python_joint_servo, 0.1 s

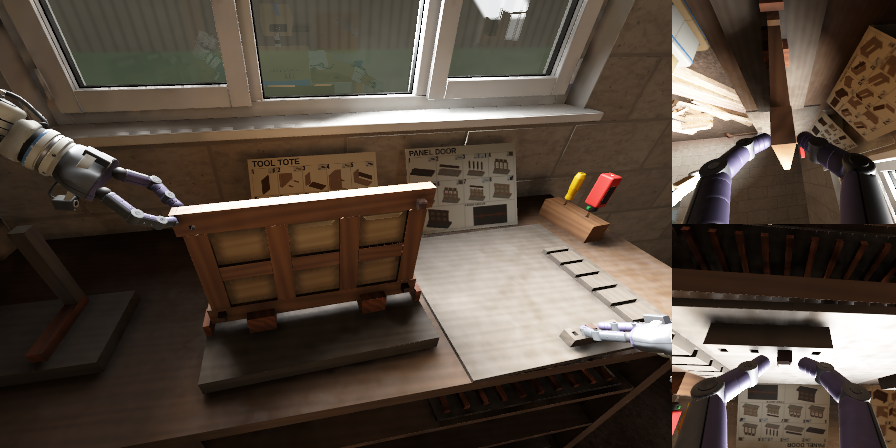R joints -32 68 26 76 -38 6 -30, 369 -664 59, 69 0 -72, 1 100 1, 30, tips 0 -23 146, 0 23 146. L joints 116 21 -126 45 -37 72 -30, 557 170 354, 5 -71 -70, 100 0 7, 27, tips 0 22 146, 0 -21 146. Torso joints 540. Base. Head -12 34. Camera 106 -21 607, 81 -16 -57, -20 -98 0
right.servo_j([-0.550, 1.178, 0.448, 1.324, -0.667, 0.101, -0.527])
right.gripper.move(0.030)
right.move_thumb(0.000, -0.023, 0.146)
right.move_index(0.000, 0.023, 0.146)
left.servo_j([2.032, 0.368, -2.206, 0.783, -0.644, 1.255, -0.520])
left.gripper.move(0.027)
left.move_thumb(0.000, 0.022, 0.146)
left.move_index(0.000, -0.021, 0.146)
torso.move(0.540)
base.move(0.000, 0.000, 0.000)
head.move(-0.202, 0.599)

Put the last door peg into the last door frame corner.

right.servo_j([-0.498, 1.185, 0.384, 1.300, -0.650, 0.104, -0.528])
right.move_index(0.000, 0.023, 0.147)
left.servo_j([2.025, 0.374, -2.185, 0.807, -0.650, 1.223, -0.520])
left.gripper.move(0.014)
left.move_thumb(0.000, 0.018, 0.146)
left.move_index(0.000, -0.022, 0.146)
